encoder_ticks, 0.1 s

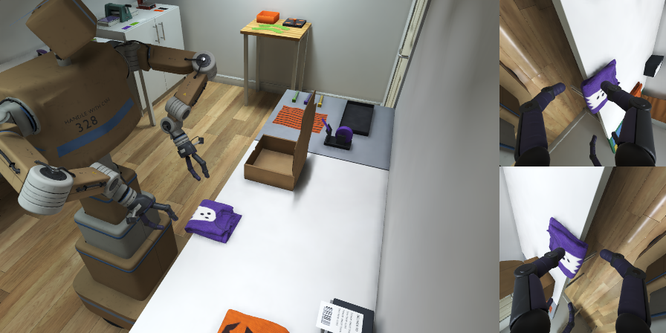R joints 89 23 -128 123 -32 -60 -36, 396 -123 76, 62 25 -75, -69 -28 -67, 55, tips 0 -36 146, 0 35 146. L joints 89 22 -127 124 -41 -61 -24, 390 131 77, 62 -22 -76, 72 -24 65, 56, tips 0 37 146, 0 -36 146. Torso joints 518. Base. Camera 939 -693 947, -29 71 -64, 92 39 0
3056,2314,591,3450,1684,1363,1643,55,0,-36,146,0,35,146,3065,2293,601,3464,1580,1355,1776,56,0,37,146,0,-36,146,518,0,0,2048

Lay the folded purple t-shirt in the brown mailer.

3019,2359,488,3447,2078,1330,1282,55,0,-36,146,0,36,146,3038,2346,513,3457,1946,1320,1416,56,0,36,146,0,-36,146,517,0,0,2048
